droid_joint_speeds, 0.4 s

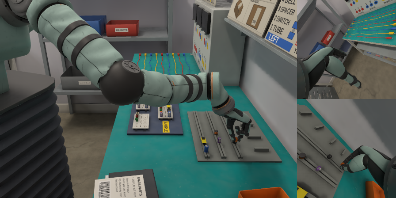R joints -22 56 18 82 46 -62 76, 240 -716 60, 0 0 -100, 35 -94 0, 0, tips 13 33 105, 14 48 106, 6 37 59. L joints 49 13 -21 96 53 -123 78, 554 82 256, 0 0 -100, -100 0 0, 81, tips 13 10 103, 18 -89 104, 3 -89 105. Torso joints 308. Base. Camera -488 -741 511, 83 36 -42, 39 -92 -2

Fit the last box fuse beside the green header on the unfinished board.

[-0.15, -0.24, -0.05, 0.87, -0.20, -0.69, 0.69, 0.99, 0.000, 0.000, 0.000, 0.000, 0.000, 0.000, 0.000, 0.000, 0.000, 0.01, 0.00, 0.00, 0.00, 0.00, -0.01, 0.00, 0.00, 0.000, 0.000, 0.000, 0.000, 0.000, 0.000, 0.000, 0.000, 0.000, -0.002, 0.000, 0.000, 0.000]
